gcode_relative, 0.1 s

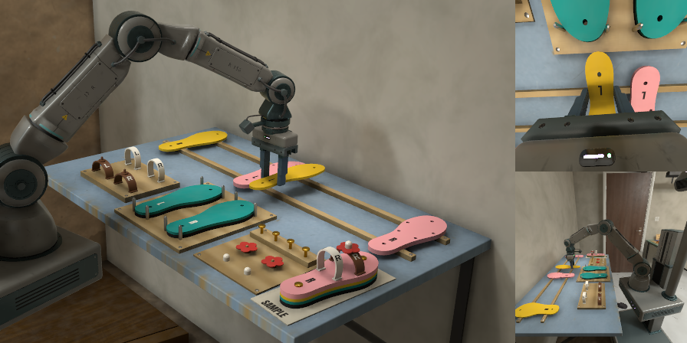R 569 -299 59, -1 0 -100, 17 99 0, 45. Base. Camera -775 -1236 719, 75 55 -37, 60 -80 3

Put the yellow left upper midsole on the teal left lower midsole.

G91 G1 X-19.4 Y13.6 Z1.9 A0.0 B0.0 C0.0 S42.4
